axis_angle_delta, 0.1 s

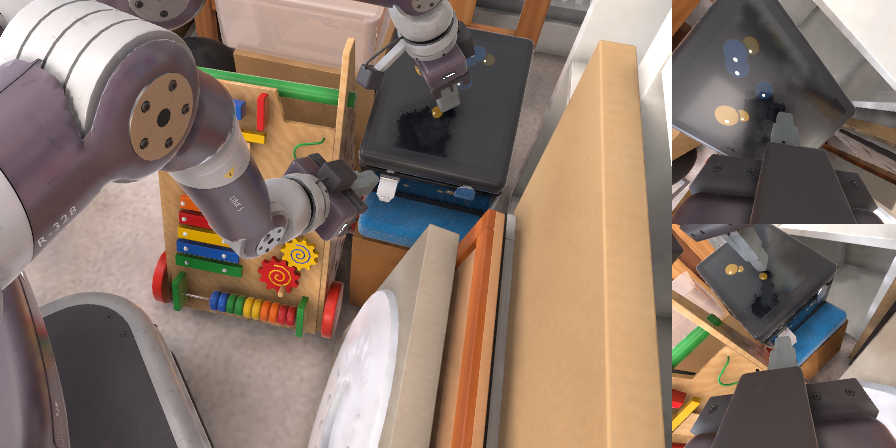R 553 56 402, 81 25 -52, 19 -97 -17, 0. L 713 103 438, 36 -4 -93, -21 -98 -4, 0. Camera 282 -336 1011, 28 48 -83, 87 -49 1

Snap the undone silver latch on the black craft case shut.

right position: -0.1 0.0 -1.7
left position: 0.0 0.0 -1.6; gripper: 0.0
